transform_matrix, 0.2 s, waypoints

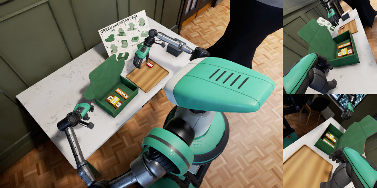R 510 -290 917, 0 2 -100, 6 100 2, 73, tips 15 3 124, 21 90 125, 4 90 125, -13 91 122, -27 92 108. L 505 220 941, 7 -15 -99, -40 90 -17, 30, tips 15 -25 124, 21 -70 125, 4 -69 125, -13 -70 121, -28 -72 109. Base. Camera 28 409 1864, 30 -44 -85, -80 -60 3
right matrix: -0.998 0.055 0.000 0.510 0.055 0.998 0.021 -0.290 0.001 0.021 -1.000 0.917; gripper: 0.073; thumb: 0.015 0.003 0.124; index: 0.021 0.090 0.125; middle: 0.004 0.090 0.125; ring: -0.013 0.091 0.122; little: -0.027 0.092 0.108
left matrix: -0.914 -0.399 0.071 0.505 -0.405 0.901 -0.154 0.220 -0.003 -0.169 -0.986 0.941; gripper: 0.030; thumb: 0.015 -0.025 0.124; index: 0.021 -0.070 0.125; middle: 0.004 -0.069 0.125; ring: -0.013 -0.070 0.121; little: -0.028 -0.072 0.109
base: 0.000 0.000 0.000

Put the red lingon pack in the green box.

right matrix: -0.998 0.062 -0.008 0.514 0.062 0.998 0.016 -0.345 0.009 0.015 -1.000 0.903; index: 0.021 0.091 0.125; ring: -0.013 0.090 0.122
left matrix: -0.914 -0.399 0.071 0.505 -0.405 0.901 -0.153 0.220 -0.003 -0.169 -0.986 0.941; gripper: 0.029; index: 0.021 -0.069 0.125
